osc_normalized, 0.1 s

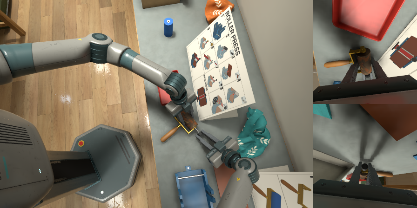R 647 -203 23, -12 70 -71, -99 -17 0, 24. L 630 -105 28, 7 -41 -91, 99 16 0, 47. Base. Camera 458 -199 890, 9 26 -96, 87 -49 -5

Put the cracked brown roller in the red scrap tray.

[0.016, -0.087, 0.000, 0.000, 0.000, 0.000, 1.00, 0.000, 0.000, 0.000, 0.000, 0.000, 0.000, 0.42, 0.000, 0.000, 0.000]
